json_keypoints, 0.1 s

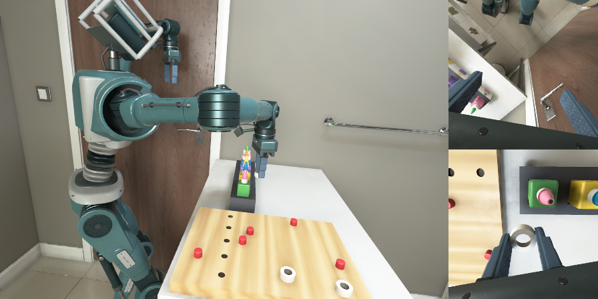R 441 -338 163, -1 -1 -100, 33 94 -1, 33. L 266 147 427, 0 0 -100, 0 100 0, 110. Base. Camera -46 -980 479, 45 84 -29, 89 -45 7
{"right": {"points": [442.1, -336.8, 282.7, 432.6, -362.6, 162.9, 450.2, -312.8, 162.4]}, "left": {"points": [265.8, 147.2, 547.3, 265.7, 211.8, 427.1, 265.7, 81.8, 427.5]}, "base": [0.0, 0.0, 0.000]}

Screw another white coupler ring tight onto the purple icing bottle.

{"right": {"points": [455.0, -298.9, 291.2, 451.5, -321.8, 171.3, 458.8, -277.0, 171.2]}, "left": {"points": [265.6, 147.1, 547.3, 265.6, 211.7, 427.1, 265.6, 81.7, 427.6]}, "base": [-0.1, -0.2, 0.000]}
